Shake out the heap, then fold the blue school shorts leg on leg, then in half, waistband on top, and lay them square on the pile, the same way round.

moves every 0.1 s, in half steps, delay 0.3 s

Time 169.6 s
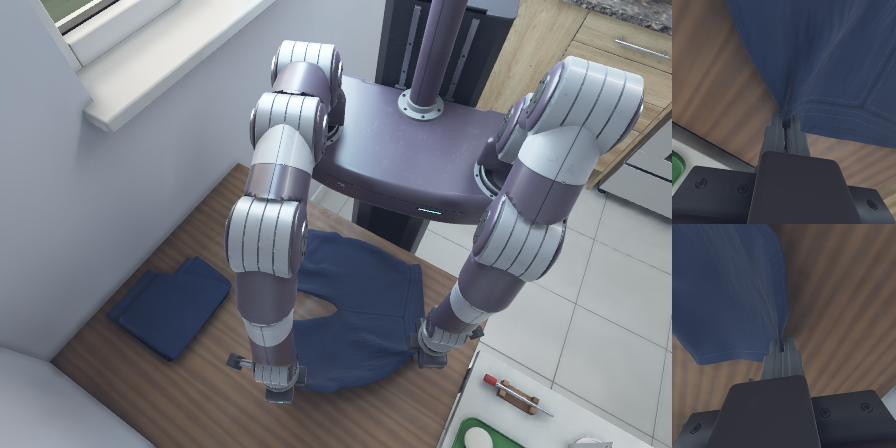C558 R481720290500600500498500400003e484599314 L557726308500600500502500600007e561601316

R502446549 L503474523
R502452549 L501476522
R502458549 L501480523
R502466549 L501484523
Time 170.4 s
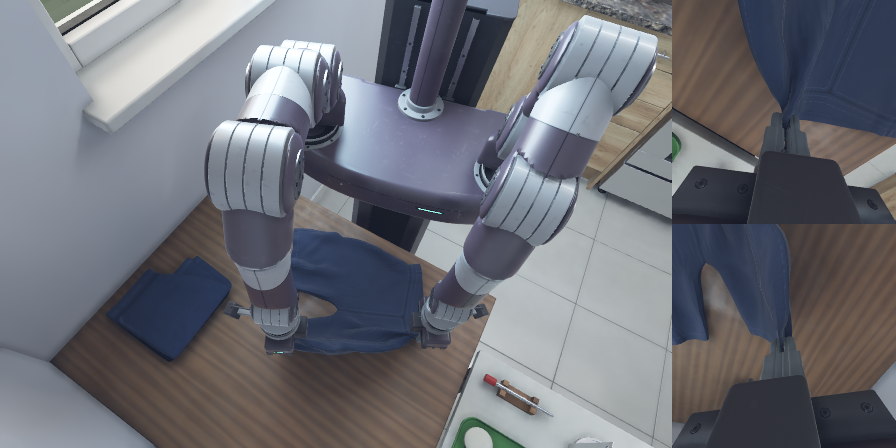C558 R482700308500600500498500400003e484575321 L557717316500600500502500600007e561591324

R504478553500502500500 L501486523
R503480555 L502488524499502502495
R502484557 L502490524
R502488557e495494509 L501492526e487492495
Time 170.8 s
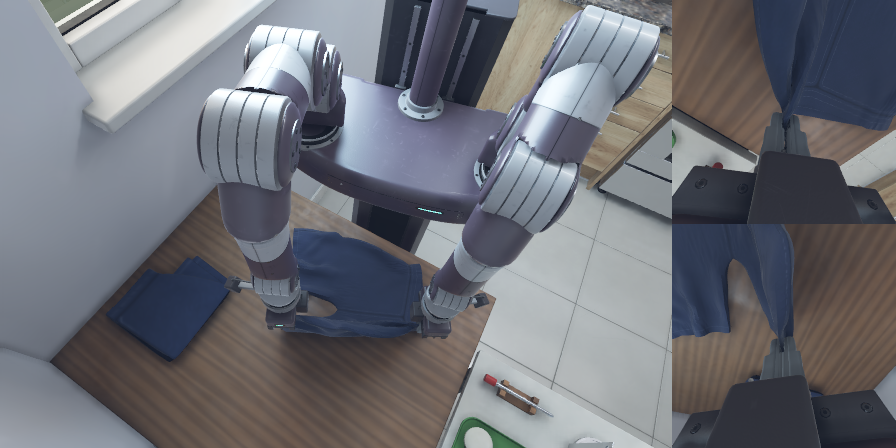C558 R482695319500600500498500400003e483569325 L557714320501600500503500600006e560588326

R504492553500502500500 L502494524
R502496533 L503496515
R501498514
hold
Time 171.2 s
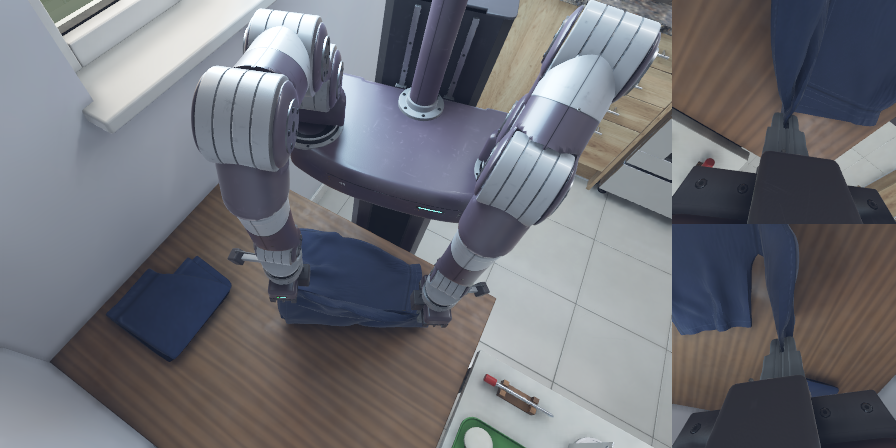C558 R482692331500600499496499400003e482565328 L558712326500600499503501600004e558585327

hold
hold
hold
hold
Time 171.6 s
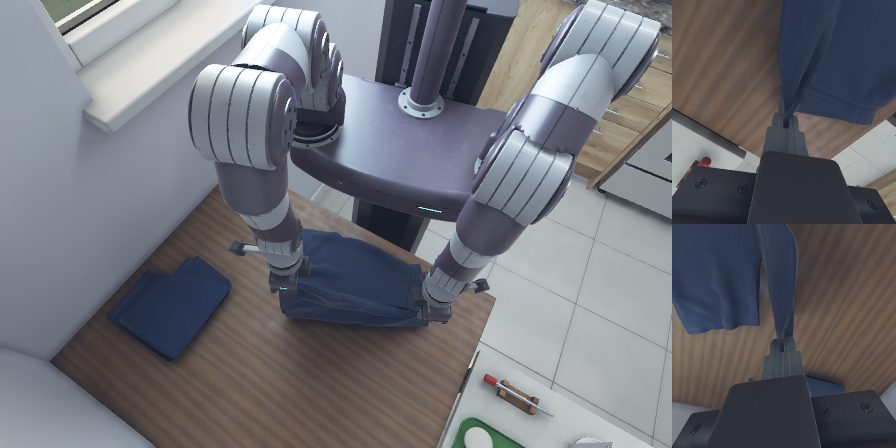C558 R482692333500600500496500400003e482565328 L558712326500600500503500600004e558585327

hold
hold
hold
hold
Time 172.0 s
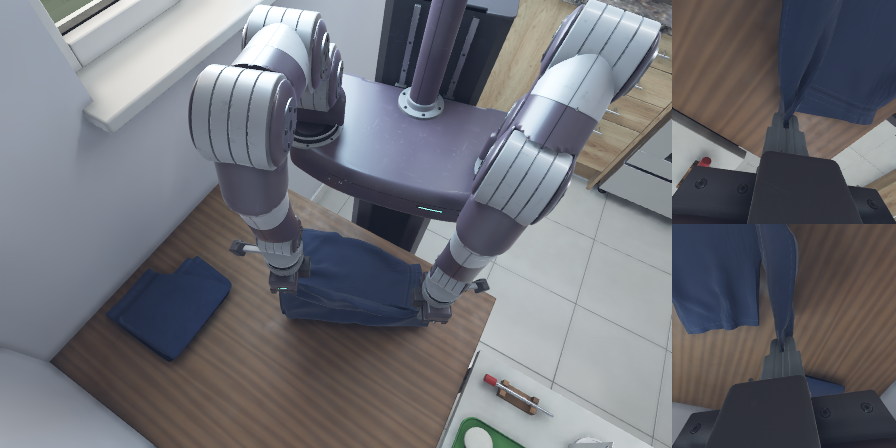C558 R482692333500600500496500400003e482565328 L558712326500600500503500600004e558585327

L501498503
hold
L499498502
R500498500 L498498499 B499500500
R499498497 L499500497 B498500500
R499498495 L499500495 B496500500
